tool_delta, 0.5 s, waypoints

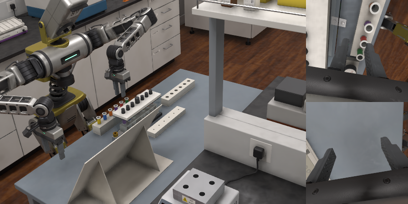R -452 950 1265, 0 100 0, -79 0 61, 80. L -217 925 1661, 0 100 -1, -79 1 61, 29. Base. Camera 1071, -3 51 86, 100 7 0

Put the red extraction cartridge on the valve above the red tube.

R500500500500500500501 L479522539499500500500 B500500500
